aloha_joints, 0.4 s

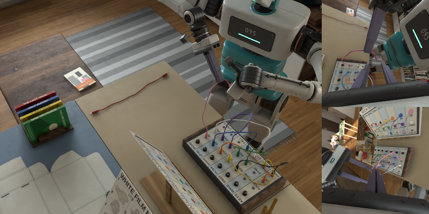R joints 123 45 -101 125 -69 43 -83, 390 13 366, 22 67 -71, -22 -67 -71, 3. L joints 98 33 -79 87 134 -101 -27, 371 75 345, -49 -36 -79, -87 12 48, 45. Torso joints 383. Base. Camera 1320 452 1325, -53 -41 -75, -62 79 0
[1.706, 0.581, -1.376, 1.521, 2.345, -1.767, -0.467, 0.35, 2.143, 0.793, -1.755, 2.177, -1.204, 0.756, -1.442, 0.02, 0.383, 0.000, 0.000, 0.000]

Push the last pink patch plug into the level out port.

[1.704, 0.573, -1.376, 1.509, 2.371, -1.790, -0.451, 0.35, 2.142, 0.794, -1.754, 2.177, -1.204, 0.757, -1.443, 0.00, 0.383, 0.000, 0.000, 0.000]
